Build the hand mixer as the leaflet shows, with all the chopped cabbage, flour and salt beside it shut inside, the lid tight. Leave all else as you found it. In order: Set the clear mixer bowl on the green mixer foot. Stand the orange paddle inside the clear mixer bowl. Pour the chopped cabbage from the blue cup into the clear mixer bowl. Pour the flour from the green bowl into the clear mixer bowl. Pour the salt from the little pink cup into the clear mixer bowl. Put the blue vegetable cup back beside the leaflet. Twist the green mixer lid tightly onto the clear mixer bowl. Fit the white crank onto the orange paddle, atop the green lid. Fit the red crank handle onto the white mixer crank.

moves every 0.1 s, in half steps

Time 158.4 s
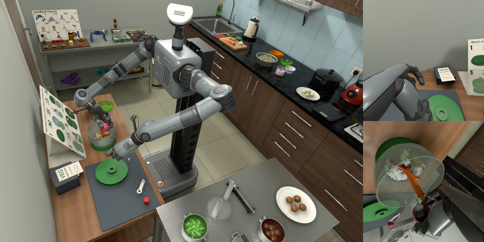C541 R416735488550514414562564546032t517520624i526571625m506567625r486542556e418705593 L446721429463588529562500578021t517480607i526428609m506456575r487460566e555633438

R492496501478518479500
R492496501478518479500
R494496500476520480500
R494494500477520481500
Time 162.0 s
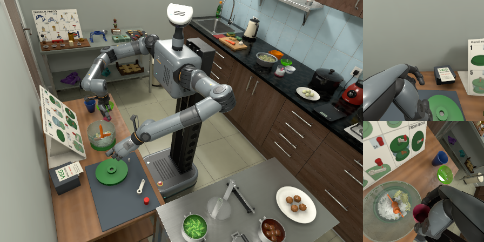C541 R413736511539585464456551574032t516520624i526571625m506567625r486542556e403679594 L446721429463588529562500578021t517480607i526428609m506456575r487460566e555633438

R452502592492476523500
R454500591492474523500
R452500592492474523500
R450500593494474522500
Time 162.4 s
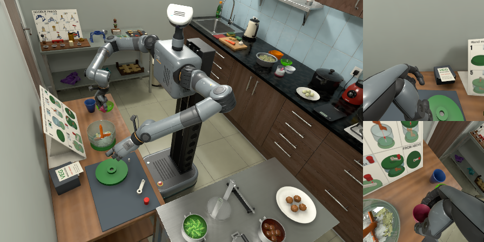C541 R403736532530589466435545561032t516520624i526571625m506567625r486542556e404671617 L446721429463588529562500578021t517480607i526428609m506456575r487460566e555634438

R451502594494474522500
R451504594491474521500
R453506594491474521500
R452510592492474523500
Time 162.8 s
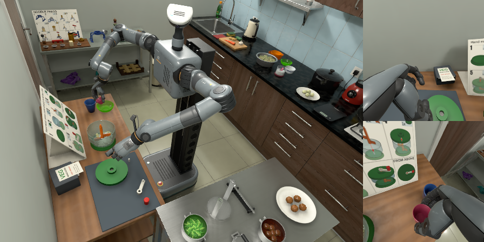C541 R392737552522591466417536543032t516520624i526571625m506567625r486542556e413659639 L446721429463588529562500578021t517480607i526428609m506456575r487460566e555634438

R452514592492476523500
R454522591492476523500
R454528591490474524500
R455534588490474524500
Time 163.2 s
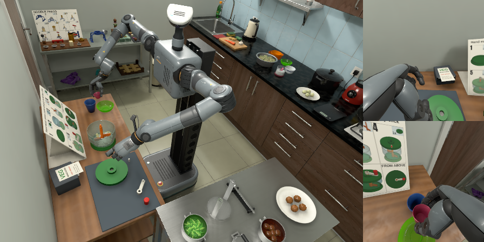C541 R382743572512592463405522524032t516520624i526571625m506567625r486542556e426646652 L446721429463588529562500578021t517480607i526428609m506456575r487460566e555634438

R454540587492474523500
R457546583492474523500
R460552580492476523500
R468552563493480518500
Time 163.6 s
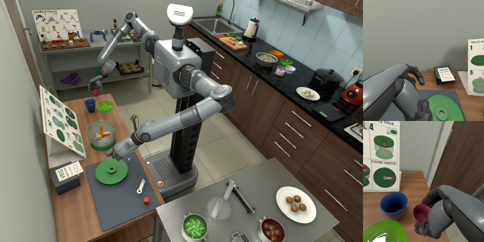C541 R373753590504591460400507504032t516520624i526571625m506567625r486542556e431643656 L446721429463588529562500578021t517480607i526428609m506456575r487460566e555634438

R478548546493484514500
R483546533496488510500
R489550520
R495552509499500503500
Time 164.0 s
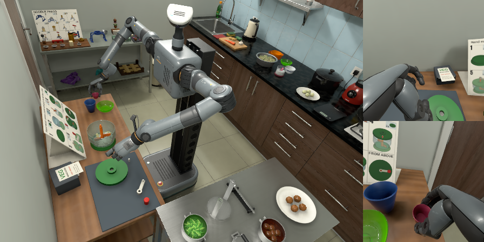C541 R370764595502590457400501497032t516520624i526571625m506567625r486542556e431651657 L446721429463588529562500578021t517480607i526428609m506456575r487460566e555634438

R499546503
R500534500
R499516498
hold
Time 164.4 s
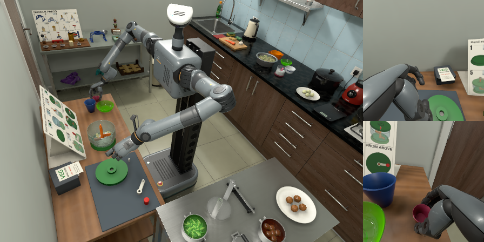C541 R370770596502590457400500497032t516520624i526571625m506567625r486542556e432659658 L446721429463588529562500578021t517480607i526428609m506456575r487460566e555634438

hold
hold
Rt501512498i499493499m500495498
Rt500503500i500498500m500499500
Rt500499500i500501500m500501500
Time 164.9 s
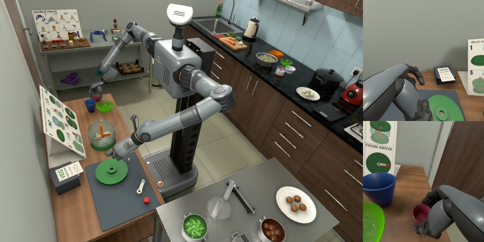C541 R370770596501590457400500497033t516520624i526571625m506568625r486542556e432659658 L446721429463588529562500578021t517480607i526428609m506456575r487460566e555634438

Rt500499500i500501500m500501500
Rt500499500i500502500m500502500
Rt500498500i500503500m500503500
Rt500494500i501507500m500509500r500499503
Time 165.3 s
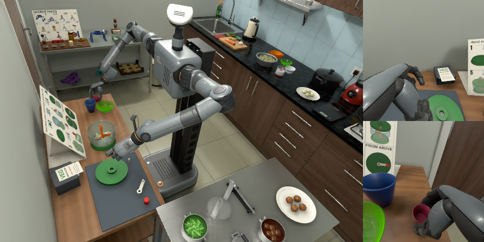C541 R370770596501590457400500497038t516518624i526573625m506570625r486542556e432659658 L446721429463588529562500578021t517480607i526428609m506456575r487460566e555634438

Rt501490500i501511500m500514500r500499505
Ri501510500m500513500r500500506
Rr500499506
Rr500499505
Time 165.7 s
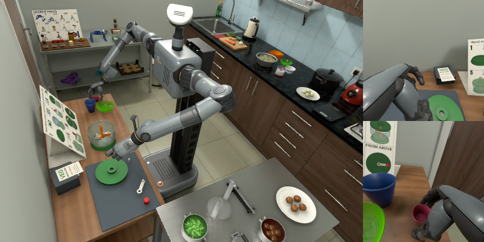C541 R370770596501590457400500497060t517508624i527585625m506585625r487541563e432659658 L446721429463588529562500578021t517480607i526428609m506456575r487460566e555634438

hold
Rr500500502
Rr500500501
Rt500501500
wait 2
R500484504t500495500i500505500m500505500e508492503
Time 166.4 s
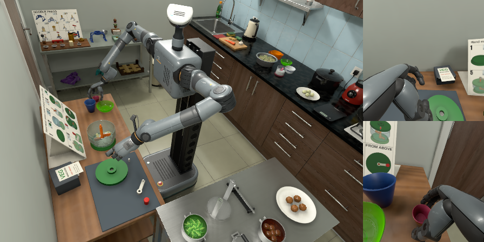C541 R370770596501590457400500497061t517508624i527585625m506586625r487540566e432659658 L446721429463588529562500578021t517480607i526428609m506456575r487460566e555634438

R501466508t500489500i501511500m500511500e509474507
R501448513t500486500i501513500m500513500e511452506
R499434507e512438504
R499436481e506452498
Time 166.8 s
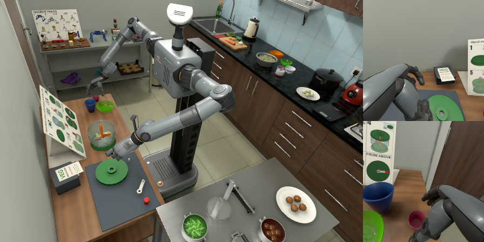C541 R370759598501590457400500497088t517494624i528599625m506598625r487540566e435650659 L446721429463588529562500578021t517480607i526428609m506456575r487460566e555633438

R501448445500500500500e494474492
R500458422e487498490
R499466414
R501472415
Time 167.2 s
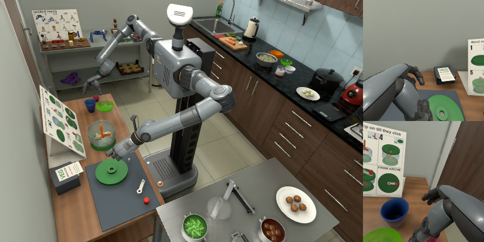C541 R370750583501591458400500497089t517493624i528599625m506599625r487540566e433649658 L446721429463588529562500578021t517480607i526428609m506456575r487460566e555634438

R501474424500502500500
R499478442
R499486461
R500494478
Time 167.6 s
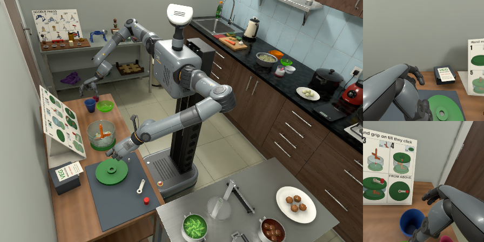C541 R369745570501591458400500498089t517494624i528599625m506599625r487540566e430655656 L446721429463588529562500578021t517480607i526428609m506456575r487460566e555634438

hold
hold
hold
hold
R501514497
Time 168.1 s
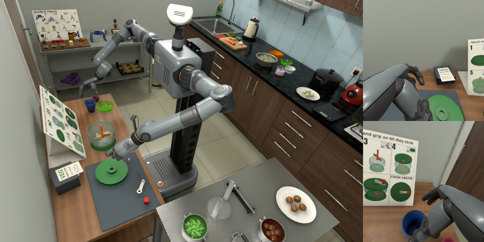C541 R369745569501591458400500498089t517494624i528599625m506599625r487540566e430655656 L446721429463588529562500578021t517480607i526428609m506456575r487460566e555634438

R502530495
R504540494
R502540495
R502536495
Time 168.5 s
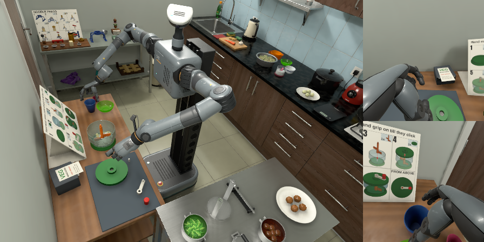C541 R370753568501591458400500498089t517494624i528599625m506599625r487540566e429663655 L446721429463588529562500578021t517480607i526428609m506456575r487460566e555634438

R501532493
R501528493
R502524495
R499514498
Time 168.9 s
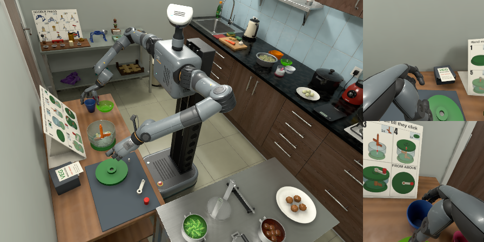C541 R370759566501591457400500498089t517494624i528599625m506599625r487540566e429669654 L446721429463588529562500578021t517480607i526428609m506456575r487460566e555634438

R500506500
hold
hold
Rt500502500i500499500m500498500
Rt500504500i500497500m500496500
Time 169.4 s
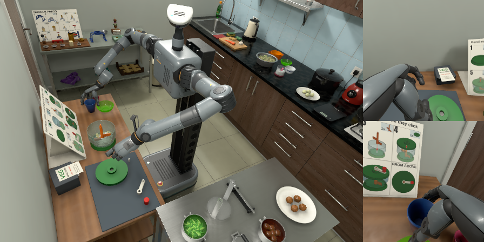C541 R370760566501591457400500498088t517494624i528599625m506599625r487540566e429670654 L446721429463588529562500578021t517480607i526428609m506456575r487460566e555634438

hold
Rt500503500i500497500m500496500
Rt500503500i500497500m500496500
Rt500503500m500496500
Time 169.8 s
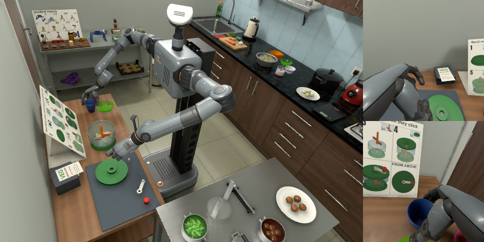C541 R370760566501591457400500498078t517499624i528594625m506593625r487540566e429670654 L446721429463588529562500578021t517480607i526428609m506456575r487460566e555634438

Rt500503500i500498500m500496500
Rt500503500i500498500m500496500
Rt500503500m500495500
Rt500503500i500498500m500495500
Ri500498500m500495500
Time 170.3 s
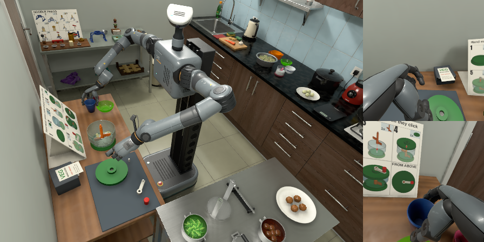C541 R370760566501591458400500498069t517503624i528592625m506587625r487540566e429670654 L446721429463588529562500578021t517480607i526428609m506456575r487460566e555634438

Rt500503500i500498500m500495500
Ri500498500m500495500
Rt500503500i500498500m500495500
Rt500498499i500498499m500500499
